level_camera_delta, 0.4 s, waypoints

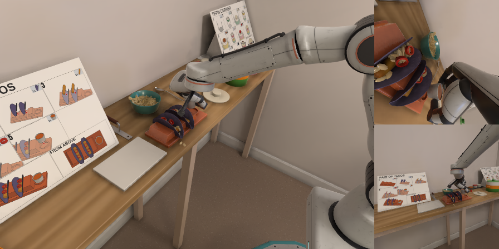R 77 568 902, 44 77 47, -72 0 69, 25, tips 24 34 155, 24 98 157, 9 64 89, -15 61 80, -31 60 72. Base. Camera 1491, 6 60 79, 100 -9 0

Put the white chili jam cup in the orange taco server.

R506508500500501499486t500505498i501495498m500500501r500500500l501500500 B500500500
